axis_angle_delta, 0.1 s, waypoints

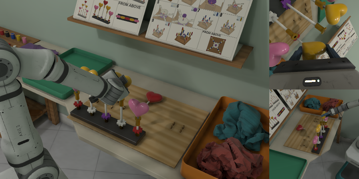R 484 123 1064, 65 65 -40, -22 66 72, 82. Base. Camera -91 -639 1685, 54 62 -57, 77 -64 2

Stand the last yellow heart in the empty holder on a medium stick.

position: -0.1 0.0 -0.7; rotation: -0.57 0.29 0.77 0.1; gripper: 7.2
base: 0.0 0.0 0.0
